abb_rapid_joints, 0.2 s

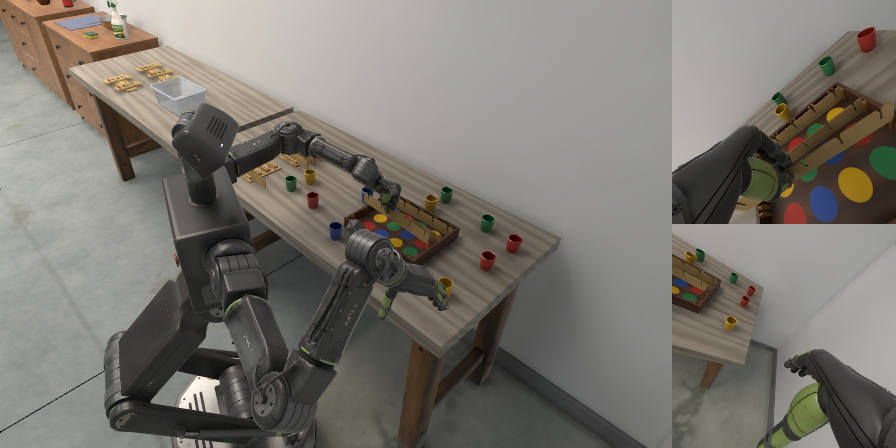R joints -11 86 56 116 91 -99 22, 349 -431 292, 0 0 -100, 100 0 0, 96, tips 15 -12 123, 21 106 124, 4 106 125, -13 107 122, -28 104 102. L joints 93 25 -95 88 52 -83 86, 601 114 98, 4 5 -100, -94 -34 -5, 0, tips 14 -39 124, 23 -51 126, 6 -51 126, -11 -43 56, -22 -42 51. Torso joints 337. Base. Camera -30 -977 1012, 29 73 -62, 93 -38 0
T_ROB_R: MoveAbsJ [-10.6,86.0,55.8,115.5,91.1,-98.5,22.5], vmax, fine, tool0;
T_ROB_R: g_MoveTo 96.0;
T_ROB_R: Set_thumb [14.9,-12.0,123.1];
T_ROB_R: Set_index [21.1,105.6,124.2];
T_ROB_R: Set_middle [3.9,106.3,125.3];
T_ROB_R: Set_ring [-12.5,106.7,121.6];
T_ROB_R: Set_little [-28.1,104.4,102.2];
T_ROB_L: MoveAbsJ [92.7,25.0,-95.2,87.7,52.3,-83.4,85.9], vmax, fine, tool0;
T_ROB_L: g_MoveTo 0.0;
T_ROB_L: Set_thumb [14.1,-38.7,124.0];
T_ROB_L: Set_index [22.7,-51.3,125.7];
T_ROB_L: Set_middle [5.6,-51.4,125.6];
T_ROB_L: Set_ring [-10.5,-42.9,56.1];
T_ROB_L: Set_little [-22.2,-42.1,50.5];
Set_torso [337.2];
Set_base [0.0,0.0,0.0];

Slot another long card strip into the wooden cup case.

T_ROB_L: Set_thumb [14.3,-53.7,118.0];
T_ROB_L: Set_index [21.0,-43.1,121.6];
T_ROB_L: Set_middle [5.2,-43.2,121.4];
T_ROB_L: Set_ring [-10.8,-43.2,56.0];
T_ROB_L: Set_little [-21.8,-42.1,50.4];
Set_base [0.0,0.3,0.0];
